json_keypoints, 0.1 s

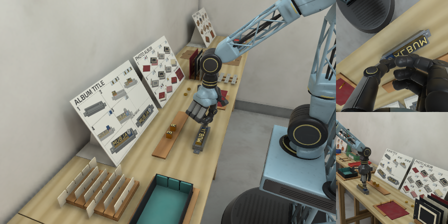R 449 78 71, 0 0 -100, 51 86 0, 0, tips 0 2 175, 30 14 133, 0 15 132, -30 14 132. Base. Camera 209 931 681, 38 -75 -54, -90 -44 0
{"arm": {"points": [448.4, 78.5, 190.6, 443.6, 69.7, 70.6, 453.8, 86.9, 70.6], "thumb": [0.0, 1.7, 174.8], "index": [30.3, 14.1, 132.5], "middle": [0.0, 14.9, 132.1], "ring": [-30.3, 14.1, 132.2]}, "base": [0.0, 0.0, 0.000]}

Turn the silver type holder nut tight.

{"arm": {"points": [453.1, 78.5, 184.5, 445.1, 72.3, 64.6, 461.0, 84.4, 64.5], "thumb": [0.0, -4.8, 178.8], "index": [30.3, 14.2, 132.4], "middle": [0.0, 15.5, 132.7], "ring": [-30.3, 14.2, 132.1]}}
